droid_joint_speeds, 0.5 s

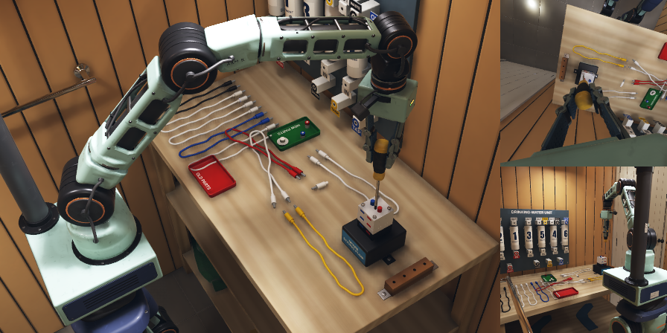R joints 24 36 4 64 -2 80 -50, 578 -219 1182, -1 0 -100, -49 87 1, 28. Torso joints 444. Base. Camera -28 -877 2037, 30 64 -70, 86 -50 -9

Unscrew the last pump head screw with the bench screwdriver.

[-0.20, -0.01, -0.38, 0.02, 0.24, -0.02, 1.82, 1.00, 0.000, 0.000, 0.000, 0.000]
